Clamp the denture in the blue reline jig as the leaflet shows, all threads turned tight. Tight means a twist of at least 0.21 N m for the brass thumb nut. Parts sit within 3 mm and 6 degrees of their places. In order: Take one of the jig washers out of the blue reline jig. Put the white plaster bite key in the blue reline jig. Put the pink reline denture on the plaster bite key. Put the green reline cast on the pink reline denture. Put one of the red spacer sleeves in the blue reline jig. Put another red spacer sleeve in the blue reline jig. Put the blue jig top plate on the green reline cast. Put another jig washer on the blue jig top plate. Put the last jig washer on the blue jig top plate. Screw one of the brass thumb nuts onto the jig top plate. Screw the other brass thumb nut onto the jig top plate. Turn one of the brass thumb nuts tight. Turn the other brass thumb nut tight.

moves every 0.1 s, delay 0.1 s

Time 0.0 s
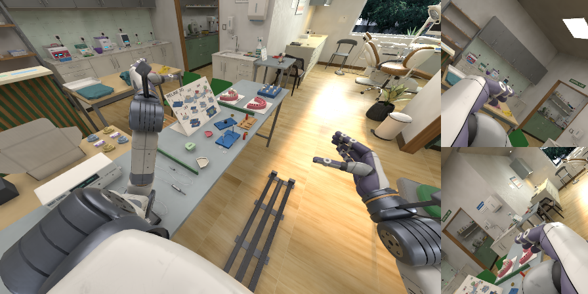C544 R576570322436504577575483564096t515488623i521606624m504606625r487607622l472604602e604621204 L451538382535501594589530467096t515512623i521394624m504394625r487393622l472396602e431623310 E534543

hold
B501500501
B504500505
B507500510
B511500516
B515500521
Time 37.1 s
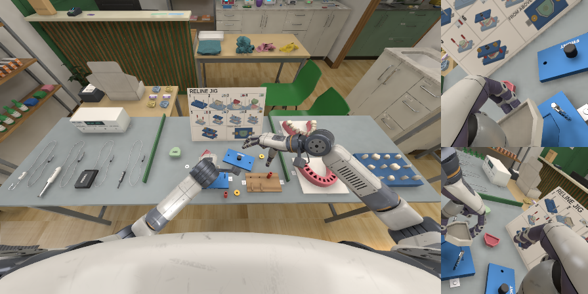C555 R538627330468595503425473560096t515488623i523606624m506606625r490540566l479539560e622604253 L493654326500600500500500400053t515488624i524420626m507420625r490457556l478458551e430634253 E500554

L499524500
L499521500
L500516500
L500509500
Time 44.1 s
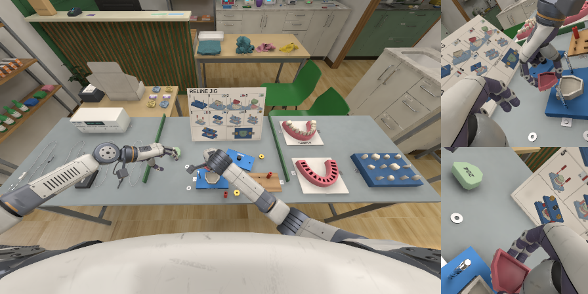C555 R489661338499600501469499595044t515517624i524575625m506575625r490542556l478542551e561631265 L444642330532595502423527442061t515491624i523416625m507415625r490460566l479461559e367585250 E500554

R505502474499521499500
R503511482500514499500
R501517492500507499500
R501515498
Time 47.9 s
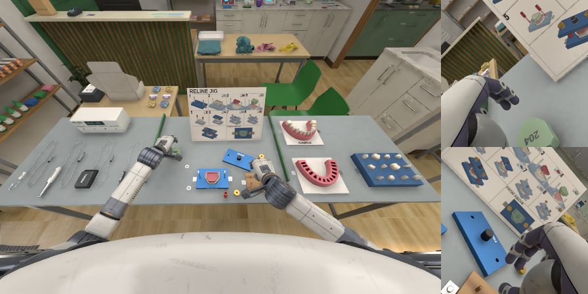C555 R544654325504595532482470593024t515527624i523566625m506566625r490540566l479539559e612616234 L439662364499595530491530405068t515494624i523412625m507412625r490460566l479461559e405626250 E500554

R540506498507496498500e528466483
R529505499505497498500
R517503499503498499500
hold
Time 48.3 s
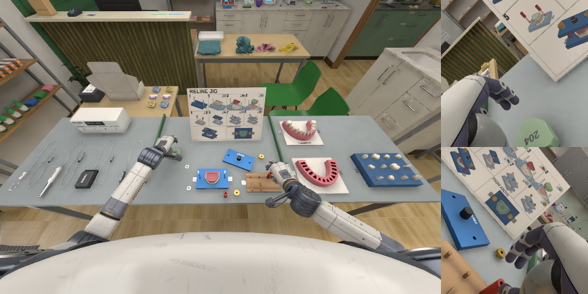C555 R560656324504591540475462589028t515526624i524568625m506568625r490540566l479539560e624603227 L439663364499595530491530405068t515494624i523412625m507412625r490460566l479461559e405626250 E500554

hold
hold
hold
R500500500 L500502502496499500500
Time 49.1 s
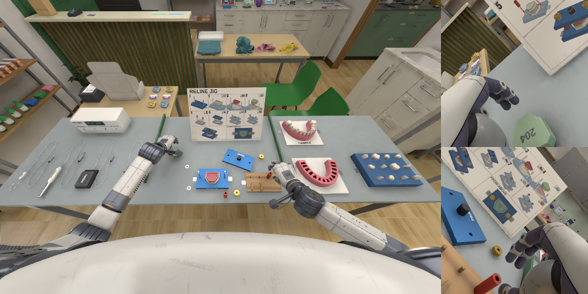C555 R563656324504591542474460588028t515525624i524568625m506568625r490540566l479539560e625601226 L439665366499599517492517402068t515494624i523412625m507412625r490460566l479461559e405625255 E500554

L500518505486499499500t500494500i500505500m500505500
L501516503492499500500
L501513501497500500500i500505500m500505500
L500507500t500501500i500505500m500505500
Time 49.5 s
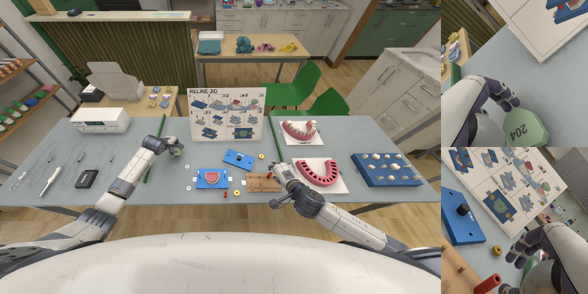C555 R563656324504591542474460588028t515525624i524568625m506568625r490540566l479539560e625601226 L439671367500600500493500400061t515491624i523416625m507415625r490460566l479461559e407623265 E500554

Li500505500m500505500
Li500505500m500505500
Li500505500m500505500
Lt500499500i501500500m499500500
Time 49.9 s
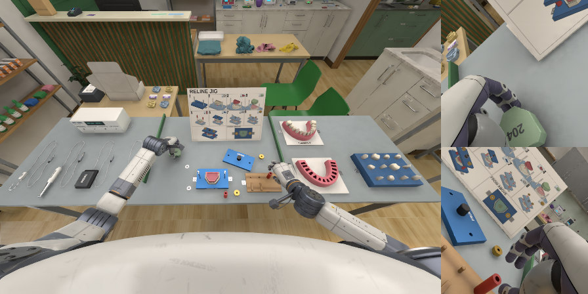C555 R563656324504591542474460588028t515525624i524568625m506568625r490540566l479539560e625601226 L439673367500600500493500400056t515492624i524421625m507421625r490460566l479461559e408623265 E500554

Lt501489500i500502500m500502500r500500499
Lt501480498i499506499m500506498r500500497l500500498
Lt502476497i499510498m500510497l501500497
Lt501478497i499511498r500500497
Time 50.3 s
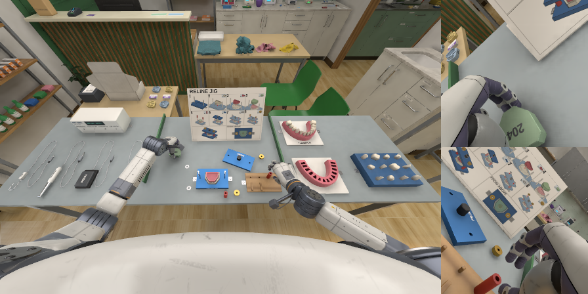C555 R563656324504591542474460588028t515525624i524568625m506568625r490540566l479539560e625601226 L439673367500600500493500400053t515489624i524421625m506421625r490460564l479461558e408623265 E500554

L501497500500501500500t501477497i499513498m500513497r500500497l501499497
L502491499500503500500r500500497
L505485496500510500500r500500497l500500498
L510483492500518500500m499511498r500500497l500500498
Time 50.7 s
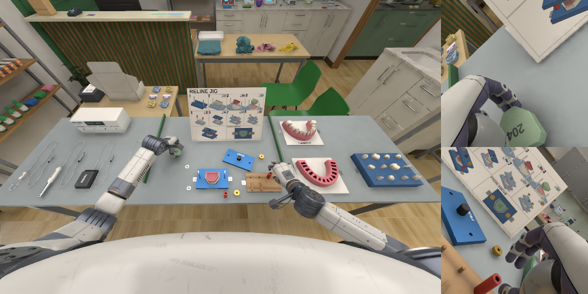C555 R563656324504591542474460588028t515525624i524568625m506568625r490540566l479539560e625601226 L439671366500600500490500401052t515489624i524422625m507422625r490460560l479460555e407623265 E500554

L514483489500525500500
L517486487500529500500
L518488486500530500500r499499498l500499498
L518489486500530500500
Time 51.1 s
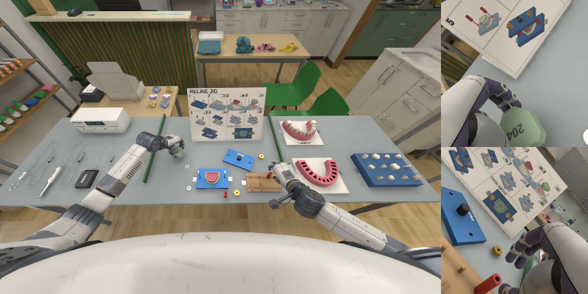C555 R563656324504591542474460588028t515525624i524568625m506568625r490540566l479539560e625601226 L445665361499600500455500411052t515489624i524422625m506422625r491460558l479460553e400618266 E500554

L518489486500530499500
L518489486499530499500m500512497r500498499l500499499
L518489487499530500500
L518489487500530500500
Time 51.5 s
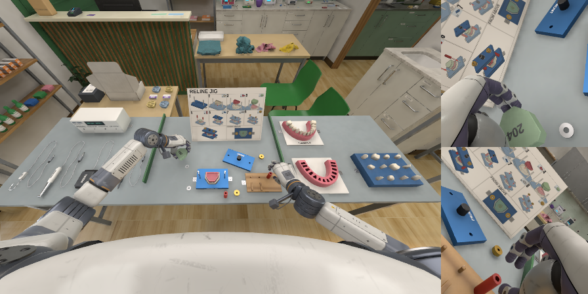C555 R563656324504591542474460588028t515525624i524568625m506568625r490540566l479539560e625601226 L453660356500600500421500438052t515489624i524422625m506422625r490458556l478459551e395613270 E500554

L518489487500531499500
L518489486499531499500
L518489487499530500500
L518490487500529500500
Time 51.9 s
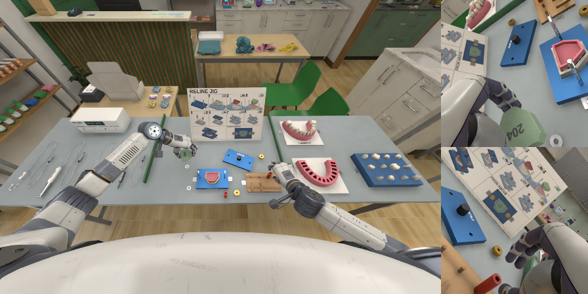C555 R563656324504591542474460588028t515525624i524568625m506568625r490540566l479539560e625601226 L459657350500600500404500473052t515489624i524422625m506422625r490458556l478458551e396609276 E500554

L518489486500530500500
L518489486500530500500
L517489487499530500500
L517490487499530500500
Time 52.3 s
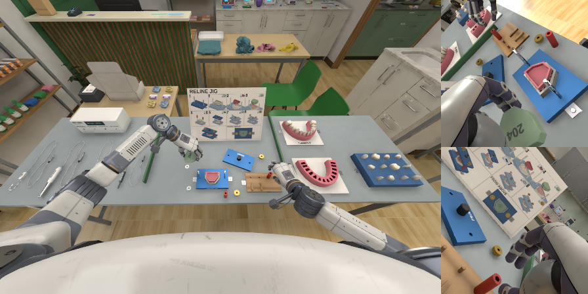C555 R563656324504591542474460588028t515525624i524568625m506568625r490540566l479539560e625601226 L467652345500600501401500517052t515489624i524422625m506422625r490458556l478458551e400607284 E500554

L518489487500530500500
L518489487500530500500
L518489486500530500500
L518489486500529500500
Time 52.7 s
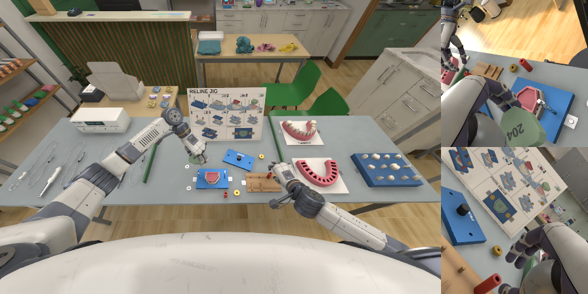C555 R563656324504591542474460588028t515525624i524568625m506568625r490540566l479539560e625601226 L475647338500600500422500562052t515489624i524422625m506422625r490458556l478458551e408605292 E500554

L518489487500529500500e519489521
L518489487499530501500e515479525
L518490487499530501500e513472527
L518491486500530500500e514469527
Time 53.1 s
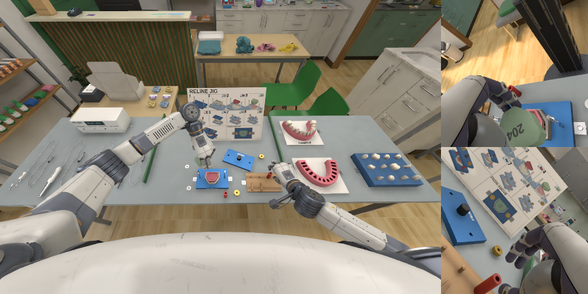C555 R563656324504591542474460588028t515525624i524568625m506568625r490540566l479539560e625601226 L483643332500600500455500589052t515489624i524422625m506422625r490457556l478458551e415600301 E500554

L516499487500528500500e518476522
L515510488500526500500e521484516
L512520490499521500500e520493510
L508526494500513500500e516501504
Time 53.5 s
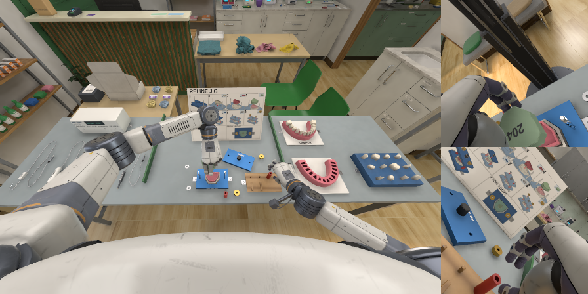C555 R563656324504591542474460588028t515525624i524568625m506568625r490540566l479539560e625601226 L489644327500600500494500600052t515489624i524422625m506422625r490457556l478458551e423590310 E500554

L504528497500506500500
L501527499
L500524499500501500500
L500520500
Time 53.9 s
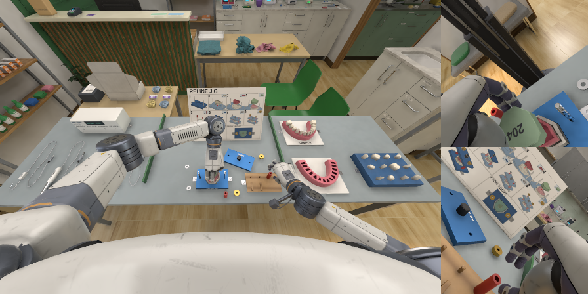C555 R563656324504591542474460588028t515525624i524568625m506568625r490540566l479539560e625601226 L491656326500600500502500600052t515489624i524422625m506422625r490457556l478458551e428592311 E500554

L501513500
hold
hold
hold
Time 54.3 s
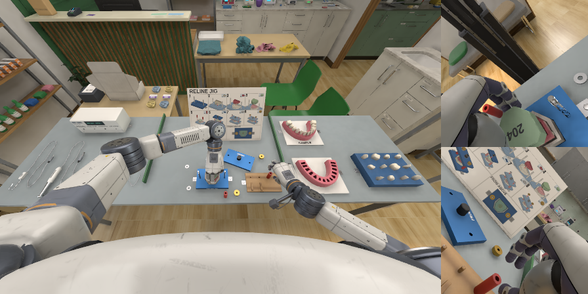C555 R563656324504591542474460588028t515525624i524568625m506568625r490540566l479539560e625601226 L491661326500600500503500600052t515489624i524422625m506422625r490457556l478458551e430594310 E500554

R500502502496500500500 L499501500
R500504505490500501500 L499504499500499499500
R501506509482500501500 L500506500
R501509511476500501500 L500506500
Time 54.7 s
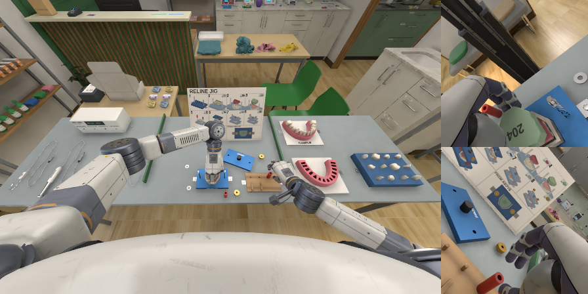C555 R563658325503594533474469591028t515525624i524568625m506568625r490540566l479539560e626600230 L491662326500600500502500600052t515489624i524422625m506422625r490457556l478458551e430595310 E500554

R501513511475500501500 L500505500
R501516509477500502500t500505500i500495500m500495500 L500504500
R500516505484500502500
R499514502493500501500i500495500m500495500 L500500499
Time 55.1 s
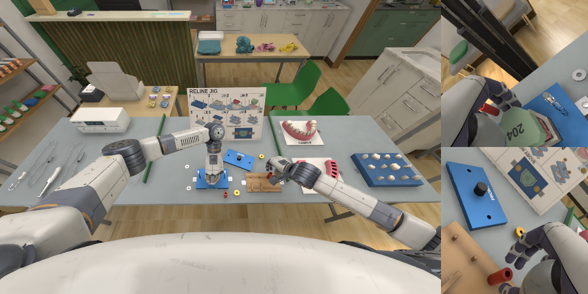C555 R563664328501600500475500597023t515528624i524566625m506566625r490540566l479539560e628598246 L491664326500600500502500600052t515489624i524422625m506422625r490457556l478458551e430596309 E500554

R499509500498500500500t500503500i500495500m500495500
Rt500503500i500495500m500495500
Rt500503500i500495500m500495500
Rt500504500i500494500m500495500
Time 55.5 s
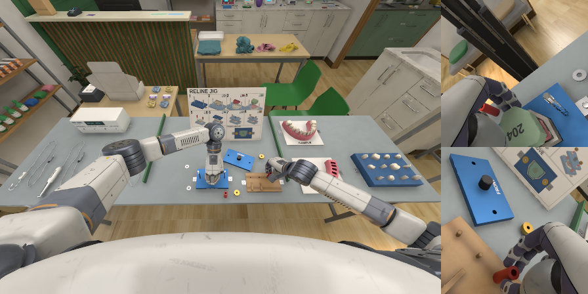C555 R563667328501600497475504597014t515531624i524560626m506560625r490540566l479539560e626599248 L491664326501600500502500600052t515489624i524422625m506422625r490457556l478458551e430596309 E500554

Rt500499500i500499500m500495500
Rt500501499i500498499m500499499
Rt501510497i499495498m500497498r500500498l500500499
Rt501518495i498492497m500495497r500500497l501500497
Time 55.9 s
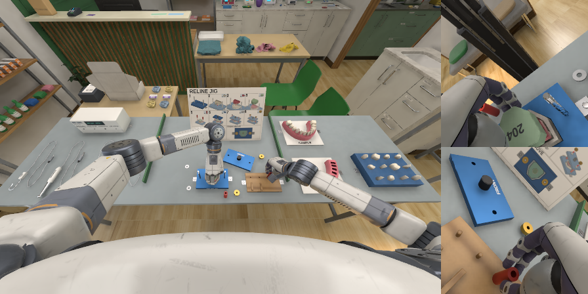C555 R563667328501600497475503597011t515531624i524558626m506556625r490540566l479539560e626599248 L491664326501600500502500600052t515489624i524422625m506422625r490457556l478458551e430596309 E500554

Rt501514496i498493498m500495498r500500497
R499496500t501515495i498492497m500494497r500500497l501501497 Lt501488499i499506499m500506498
R497490500i498491497m500493497r500500497l501500497 Lt500501500i500501500m500501500
R489484500r500500497l500500498 Lt500502500i500498500m500498500
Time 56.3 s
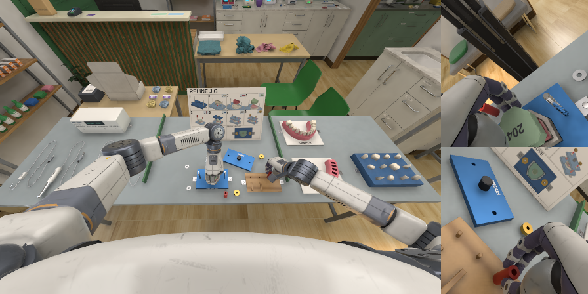C555 R563666328501600497475503597008t515534624i524558626m506557625r490540562l479540556e626599248 L491664326500600500502500600053t515490624i524422625m507422625r490457556l478458551e430596309 E500554

R476481499t501514496r500500497l500500498 Lt500503500i500496500m500496500
R463479500 L500496500t500505500i500491500m500490500r500501502l500501501
R455480500r500501497l500501498 L499488501m500492500r500503503l501502505
R452481499499500500500 L496480501500496500500t500501500r500502506l500501504
